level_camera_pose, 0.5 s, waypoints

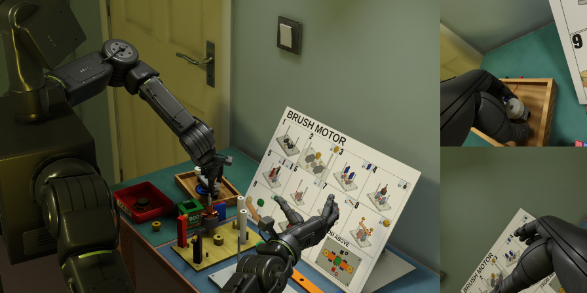R 167 634 1020, -2 -16 99, 100 -1 1, 81, tips 13 -10 103, 18 89 104, 3 90 105, -11 90 102, -24 88 86. L -11 835 1409, 0 100 -3, -30 -3 -95, 22, tips 12 -15 104, 13 -63 105, 5 -37 62, -8 -34 55, -18 -33 50. Base. Camera 884, 0 45 89, 100 0 0
R542659505498484599600499501081t500500500i500500500m500500500r500500500l500500500 L497709602500600497470497405022t500500500i500500500m500500500r500500500l500500500 B500500500

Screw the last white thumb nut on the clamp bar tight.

R542659505498484599600499502081 L497707604500600500527500404022t501500500i500501500
